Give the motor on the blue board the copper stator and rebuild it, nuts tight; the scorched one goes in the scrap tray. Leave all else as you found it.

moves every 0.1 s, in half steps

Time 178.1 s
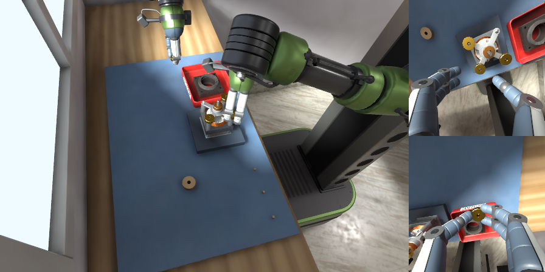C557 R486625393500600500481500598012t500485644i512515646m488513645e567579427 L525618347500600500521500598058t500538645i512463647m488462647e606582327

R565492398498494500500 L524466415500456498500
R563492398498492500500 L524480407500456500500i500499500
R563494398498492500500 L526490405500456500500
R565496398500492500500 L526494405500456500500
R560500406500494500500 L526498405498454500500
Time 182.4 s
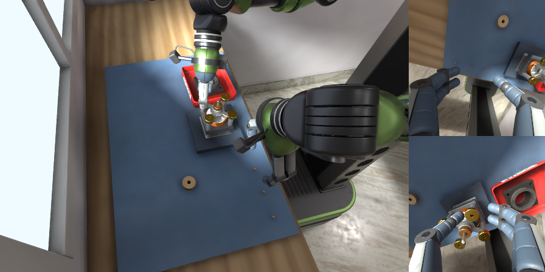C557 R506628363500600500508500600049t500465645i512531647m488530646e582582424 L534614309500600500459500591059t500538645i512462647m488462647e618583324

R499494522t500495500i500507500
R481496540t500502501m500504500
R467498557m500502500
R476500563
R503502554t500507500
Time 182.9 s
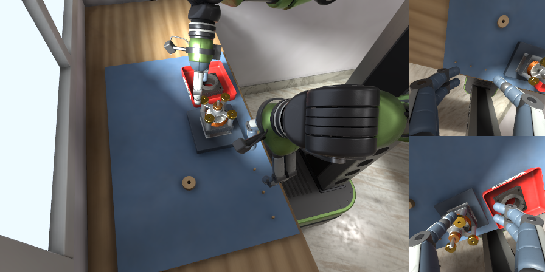C557 R502627371500600499508501600066t500455645i512538646m488538646e581582426 L534614309500600500459500591059t500538645i512462647m488462647e618583324

R541502523t500508500
R566500490
R567500460t500503500
R547500445t500498500
R503500454t500494501
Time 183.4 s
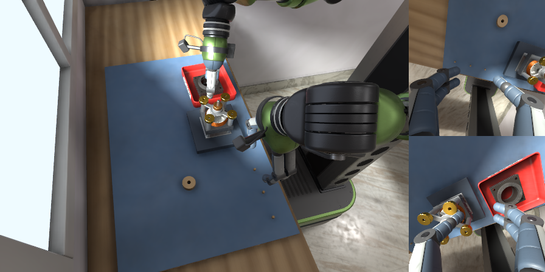C557 R511628371500600500508500600053t500468645i512538646m488538646e588583429 L535614309500600500459500591059t500538645i512462647m488462647e618583324

R465500477t500493501
R442500515t500496500
R437500542
R461500557
R499500552t500509500
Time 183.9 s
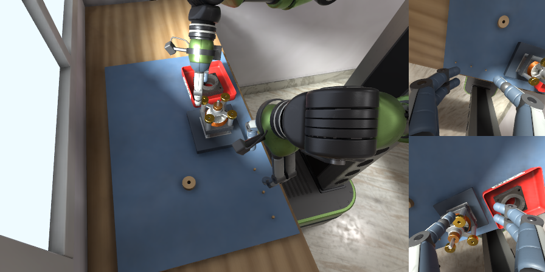C557 R502628371500600500508500600067t500454645i512538646m488538646e581582426 L534614308500600500459500591059t500538645i512462647m488462647e618583324

R541500523t500510500
R566498490t500507500
R565500460
R545500445
R503500456t500495500
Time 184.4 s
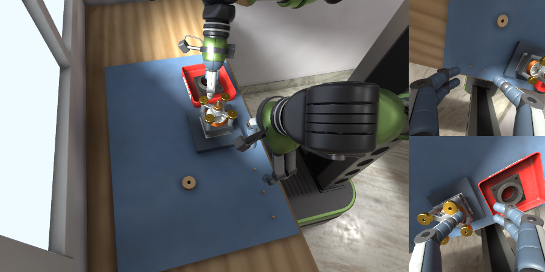C557 R511628370500600500508500600053t500468645i512538646m488538646e588583429 L535614309500600500459500591059t500538645i512462647m488462647e618583324

R465500479t500494500
R442500515t500496500
R437498542t500497500
R461498557t500503500
R497500554t500509500
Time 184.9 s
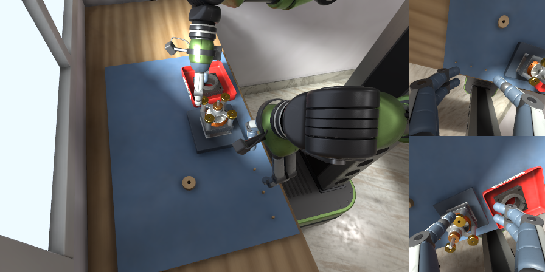C557 R502628371500600500508500600067t500453645i512538646m488538646e581582426 L534614308500600500459500591059t500538645i512462647m488462647e618583324

R541502525t500510500
R566500492t500508500
R569500460
R547500445t500498500
R503500454t500494501
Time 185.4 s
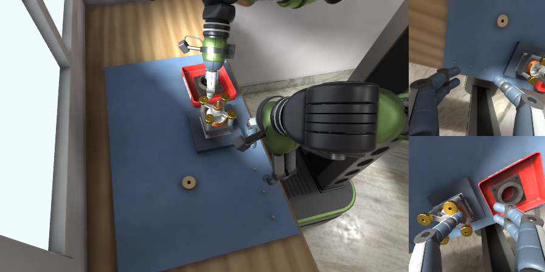C557 R511628370500600500508500600053t500468645i512538646m488538646e588583429 L535614309500600500459500591059t500538645i512462647m488462647e618583324

R465500479t500493501
R440500516
R439500544
R463500557
R499500552t500509499
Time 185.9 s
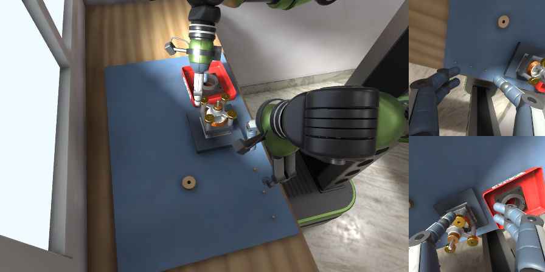C557 R502628371500600500508500600067t500454646i512538646m488538646e581582426 L534614309500600500459500591059t500538645i512462647m488462647e618583324

R541500523t500509499
R566498492t500507499
R569498460
R547498445t500498500
R503500454t500494501
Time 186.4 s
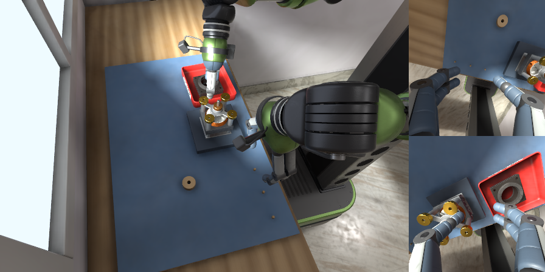C557 R511628370500600500508500600053t500468644i512538646m488538646e588583429 L535614309500600500459500591059t500538645i512462647m488462647e618583324

R465500479t500493501
R442500517
R439500546t500498500
R462500561t500503500
R501502556t500508500
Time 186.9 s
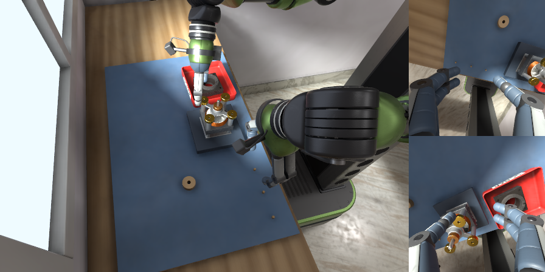C557 R502628371500600500508500600067t500454645i512538646m488538646e581582426 L534614309500600500459500591059t500538645i512462647m488462647e618583324

R543500525t500509500
R568498490t500506500
R565498458t500502500
R545500441t500498500
R501500452t500494501
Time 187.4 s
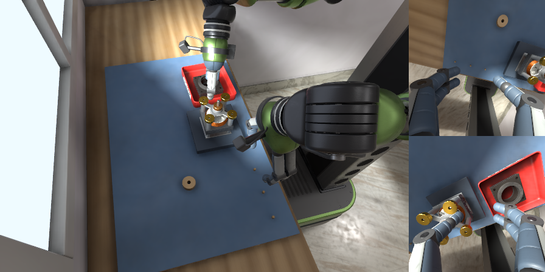C557 R512628370500600500508500600055t500466645i512538646m488538646e588583429 L535614309500600500459500591059t500538645i512462647m488462647e618583324

R465500479t500495501
R440500516
R435500546t500497500
R458500563
R498500560t500508499
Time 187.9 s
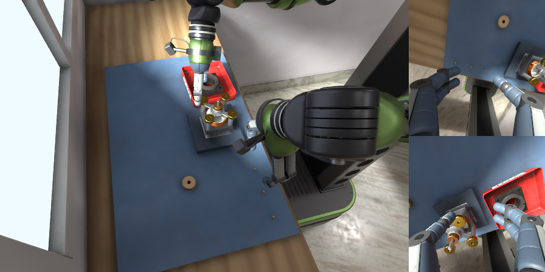C557 R502628371500600500508500600067t500453646i512538647m488538646e581582426 L534614309500600500459500591059t500538645i512462647m488462647e618583324

R543500529t500509499
R570498494t500505500
R569498458t500501500
R548500439
R499500446
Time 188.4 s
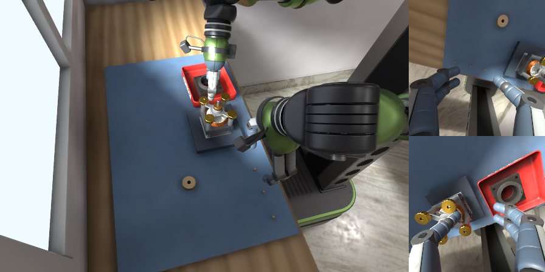C557 R512628371500600500508500600059t500462645i512538646m488538646e589583429 L535614309500600500459500591059t500538645i512462647m488462647e618583324

R461500465
R456500483t500495501
hold
hold
hold
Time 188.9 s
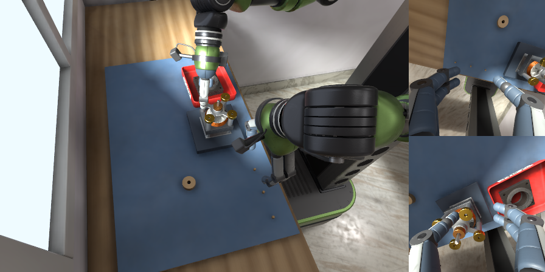C557 R506629366500600500508500600061t500460646i512538646m488538646e583582425 L534614309500600500459500591059t500538645i512462647m488462647e618583324

Rt500501500
hold
R490500516
R467498543t500502500
R464498563
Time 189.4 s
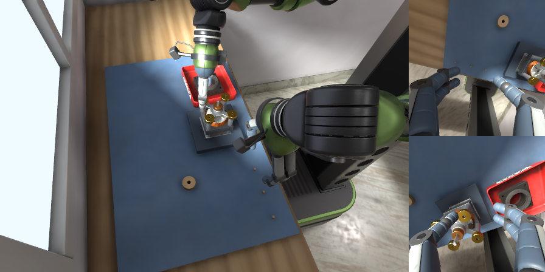C557 R505629367500600500508500600065t500456646i512538646m488538646e582582426 L534614309500600500459500591059t500538645i512462647m488462647e618583324

R484498568t500506499
R525500547t500509499
R562500510
R573500472t500500501
R561500446
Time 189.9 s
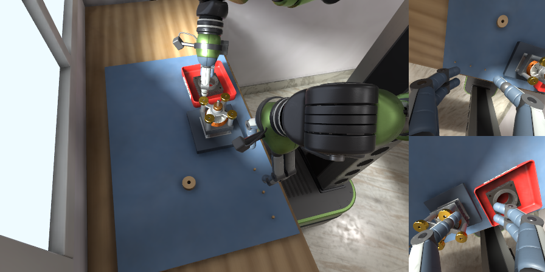C557 R509629375500600500508500600057t500464645i512538646m488538646e588583429 L534614309500600500459500591059t500538645i512462647m488462647e618583324

R523498443t500497500
R479500461
R444498495
R429498530t500495500
R441498555t500499500
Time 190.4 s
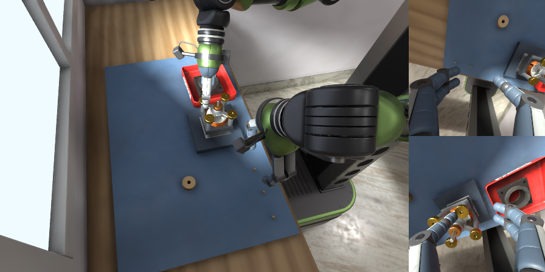C557 R506629368500600500507500600067t500454645i512538646m488538646e583582426 L534614309500600500459500591059t500538645i512462647m488462647e618583324

R474500565t500506500
R521502547t500510500
R560500514t500508500
R573498474t500504500
R561498446t500500501
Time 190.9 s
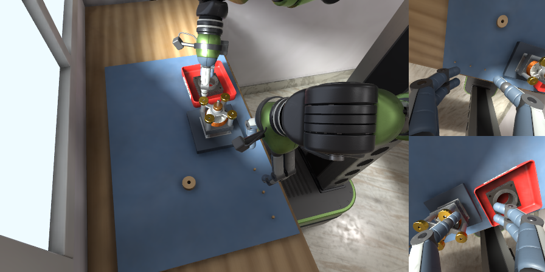C557 R509629375500600500508500600057t500464645i512538646m488538646e588583429 L534614309500600500459500591059t500538645i512462647m488462647e618583324

R523498443
R477500461t500498500
R444500495
R429500530t500495500
R441498555t500499500
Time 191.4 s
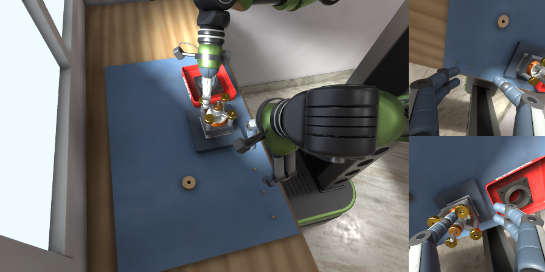C557 R507629368501600500507500600067t500454646i512538646m488538646e583582426 L534614309500600500459500591059t500538645i512462647m488462647e618583324

R470498565t500506500
R519502549t500511500
R562500514t500510499
R573498476t500505500
R561498447t500501500
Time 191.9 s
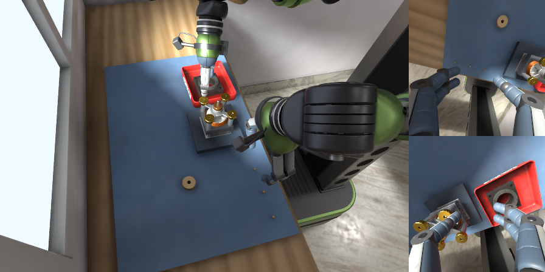C557 R509629375500600500508500600057t500464645i512538646m488538646e588583429 L534614310500600500459500591059t500538645i512462647m488462647e618583324

R523498445t500498500
R477500461t500497500
R444500495
R429500530t500495501
R437496554t500497501
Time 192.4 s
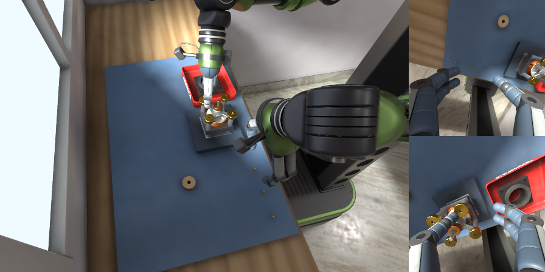C557 R507629368500600500507500600067t500454645i512538647m488538646e583582426 L535614309500600500459500591059t500538645i512462647m488462647e618583324

R468498565t500506500
R519502549t500511500
R562500514t500510500
R573498476t500504500
R561498447t500500499
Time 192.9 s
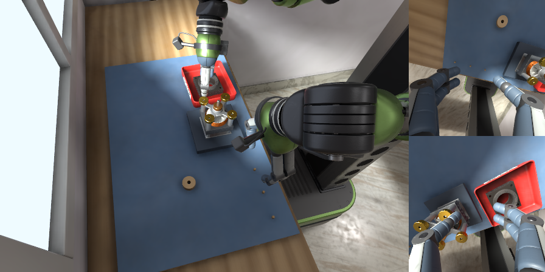C557 R509629375500600500508500600057t500464646i512538646m488538646e588583429 L534614310500600500459500591059t500538645i512462647m488462647e618583324

R523500441t500497500
R475500455t500497500
R453500469500492500500t500508500i500492500m500492500
R461502471500476500500t500510501i500488500m500488500
R477502471500462502500t500500501i500488500m500488500
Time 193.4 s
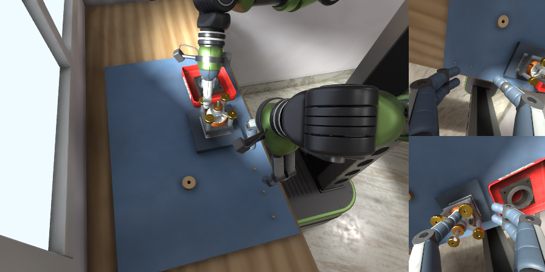C557 R507629365500600500504500600049t500466646i512532647m488532647e583582425 L534614309500600500459500591059t500538645i512462647m488462647e618583324

R491504472500454500500t500503499i500499500m500499500
R499502476498452500500t500519494i500486497m500486497
R500500486498452500500t500536485i500476491m500476491
R502498494498460500500t500500501i500498500m500498500
R500498500500476500500t500492504m500507503
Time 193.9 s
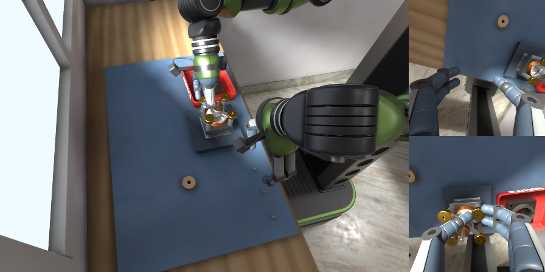C557 R506630360500600500471500596015t500484641i512517644m488516643e576580421 L534614309500600500459500591059t500538645i512462647m488462647e618583324

Rt500490505i500508503m500509504
Rt500496502i500504502
Rt500507500i500493500m500492500
Rt500512500i500488500m500488500
Rt500505499i500496499m500495499
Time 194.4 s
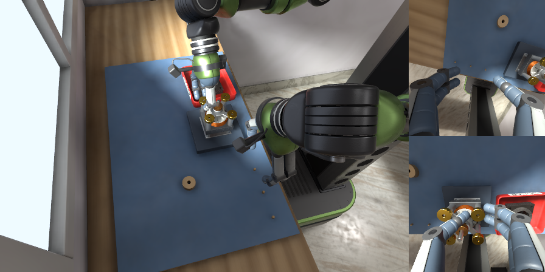C557 R506629360500600500467500594020t500481646i512518647m488518647e575580420 L534614309500600500459500591059t500538645i512462647m488462647e618583324

Rt500517493i500488496m500487495
Rt500529482i500478489m500476488
Rt500530482i500477489m500475488
R502498502500520500500t500527484i500479490m500478489
R500496502500558500500t500529482i500476488m500475487
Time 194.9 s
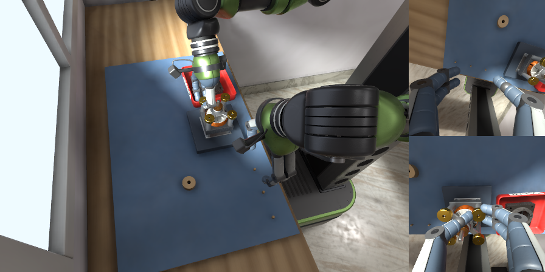C557 R506630360500600500469500595012t500486643i512515645m488515646e575580420 L534614309500600500459500591059t500538645i512462647m488462647e618583324

R500496504500596500500t500532479i500473486m500472485
R500496504500618500500t500534478i500472486m500471485
R502496504500626502500
R502496504500626502500i500473486
R502496504498606502500
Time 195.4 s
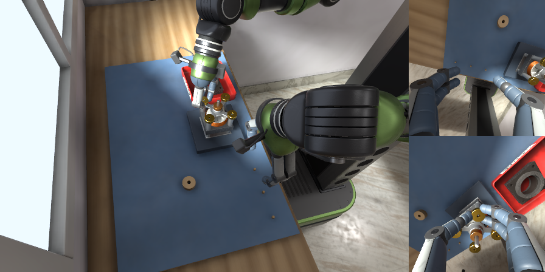C557 R505630360500600501543498590011t500486643i512514645m488515645e584582424 L534614309500600500459500591059t500538645i512462647m488462647e618583324

R502496502496568502500
R504496502
hold
hold
hold
Rt500526485i500480490m500477489
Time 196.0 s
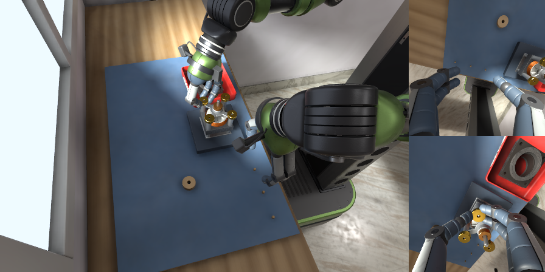C557 R505630360500600500567500574012t500486643i512513645m488515646e586583425 L534614309500600500459500591059t500538645i512462647m488462647e618583324

Rt500510496i500493497m500492497
Rt500499500i500501500m500501500
Rt500498500i500502500m500502500
Rt500498500i500503500m500503500
Rt500497500i500504500m500503500
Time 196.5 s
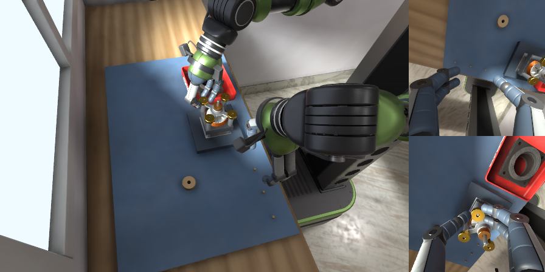C557 R505629360500600500567500574019t500482644i512517645m488518646e586583425 L534614309500600500459500591059t500538645i512462647m488462647e618583324

Rt500495500i500506500m500505500
Rt500494501i500507501
Rt500496501i500505501
Rt500498501i500502501
R502494502t500495501i500505501m500506501
R502472502500496500500t500486500i500513500m500514500
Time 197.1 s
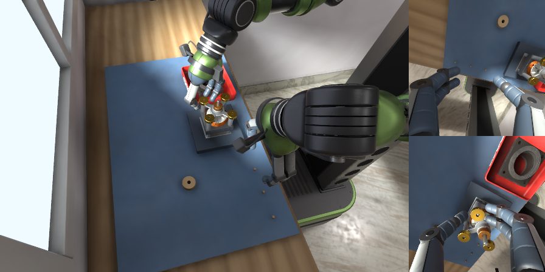C557 R505629360500600500568500574032t500475645i512524647m488524646e586583425 L534614309500600500459500591059t500538645i512462647m488462647e618583324

R502446506500492500500t500486500i500514500m500514500
R503428524500478500500m500510500
R505426546500466500500
R508440572500456500500
R510458588500452500500
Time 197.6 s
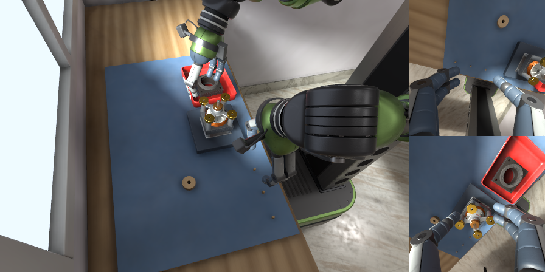C557 R506617366500600500555500584059t500461645i512538647m488537647e586583427 L534614309500600500459500591059t500538645i512462647m488462647e618583324

R512476598500452500500
R511486602500452500500
R511492604502452500500
R511496604502452500500
R511498602502450500500
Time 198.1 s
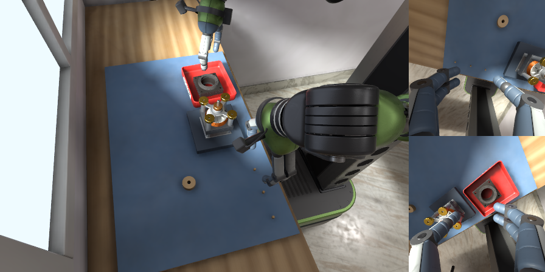C557 R508614387500600500523500597060t500461645i512538647m488538647e591583431 L534614309500600500459500591059t500538645i512462647m488462647e618583324

R511500600500452500500
R510498590500458500500
R508498574500466500500
R507498546502478500500
hold
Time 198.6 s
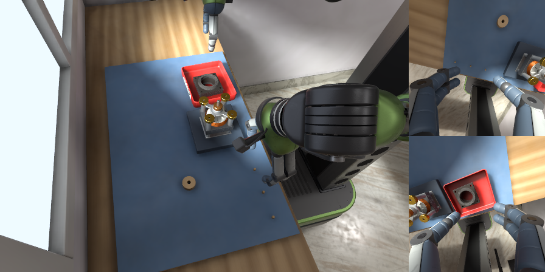C557 R510614405499600499494501600060t500461645i512538647m488538647e591583432 L534614309500600500459500591059t500538645i512462647m488462647e618583324

hold
R502500502
hold
hold
hold
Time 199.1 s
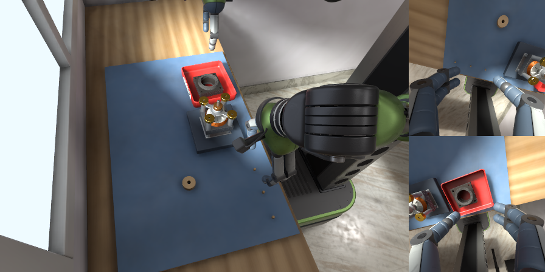C557 R510614406499600500493500600060t500461645i512538647m488538647e591583432 L534614309500600500459500591059t500538645i512462647m488462647e618583324

hold
hold
hold
hold
hold
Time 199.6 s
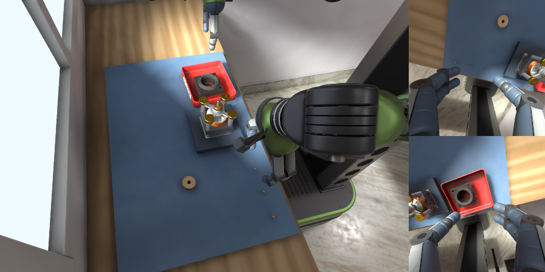C557 R510614406500600500493500600060t500461645i512538647m488538647e591583432 L534614309500600500459500591059t500538645i512462647m488462647e618583324

done
